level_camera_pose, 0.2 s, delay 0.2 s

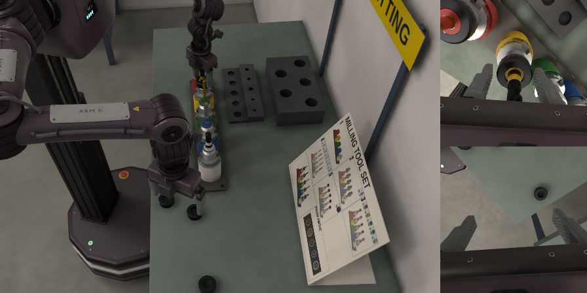R -107 863 540, -1 100 0, 90 1 -44, 110. L -69 1011 1133, 0 100 0, 68 0 -73, 58. Base. Camera 1174, -1 78 63, 100 1 0
R473716385499600500590501456110 L483753533500600500568500427058 B500500500

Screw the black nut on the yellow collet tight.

L483753533500600500600500505058
